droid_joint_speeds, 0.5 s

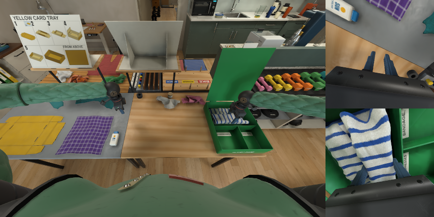R joints 86 76 -118 111 80 -64 -52, 581 -516 68, -9 1 -100, -100 0 9, 68. L joints 80 61 -106 121 72 -72 -12, 612 295 122, 0 0 -100, 97 26 0, 26. Torso joints 832. Base. Head 0 52. Camera 138 -2 763, 61 0 -79, 0 -100 0

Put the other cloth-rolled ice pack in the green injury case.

[-0.07, -0.08, -0.04, -0.09, -0.02, 0.11, 0.01, 0.41, 0.00, 0.00, 0.00, 0.00, 0.00, 0.00, 0.00, 0.76, -0.003, 0.000, 0.000, 0.000, 0.00, 0.00]
